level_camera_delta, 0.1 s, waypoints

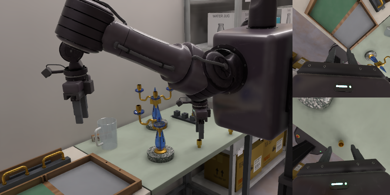R 206 567 1220, 0 100 0, -2 0 100, 62. L -215 325 858, 1 100 0, 16 0 99, 35. Base. Camera 638, -2 30 95, 100 6 0

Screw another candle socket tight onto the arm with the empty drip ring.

R500500500 L500500500500500500500 B500499500
